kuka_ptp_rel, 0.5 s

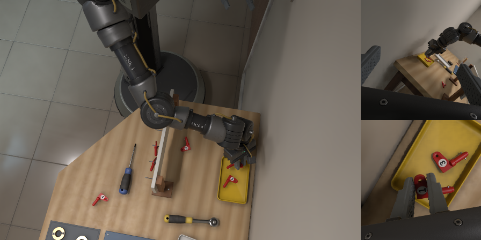R joints 51 21 -58 58 -58 -55 -66, 656 -276 64, 34 -21 -92, -31 -95 11, 18. L joints -44 18 2 129 -23 12 -146, 302 189 225, 83 -56 1, -52 -75 40, 110. Torso joints 885. Camera 651 -637 1325, -21 27 -94, 79 62 0

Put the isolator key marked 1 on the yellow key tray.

R: PTP_REL {A1 -0.25, A2 -0.58, A3 -1.48, A4 -2.10, A5 3.26, A6 1.29, A7 -2.07}
R: GRIP(0.3)
L: PTP_REL {A1 0.04, A2 0.03, A3 0.02, A4 -0.03, A5 0.00, A6 0.00, A7 0.06}
